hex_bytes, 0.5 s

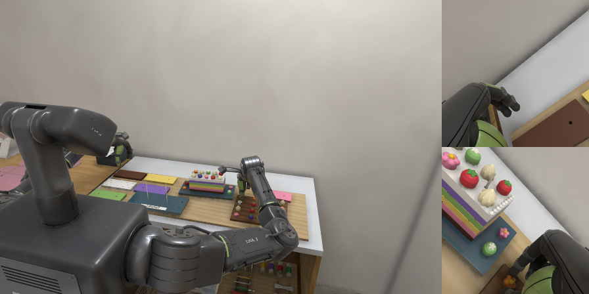R 92 649 939, 0 100 0, -2 0 100, 7, tips 15 30 125, 16 61 126, 6 44 73, -10 40 65, -21 39 58. L -453 592 1133, 0 100 0, -26 0 -97, 69, tips 15 -5 124, 24 -88 125, 6 -89 125, -10 -40 66, -21 -39 60. Base. Camera 1536, 0 42 91, 100 -1 0

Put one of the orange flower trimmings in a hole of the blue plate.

8187FD6D1800800800FFF8008008008008008008018027ED80080D7FA80080080080080080080080080047C800800800800800800800800800800800800800800800800800800
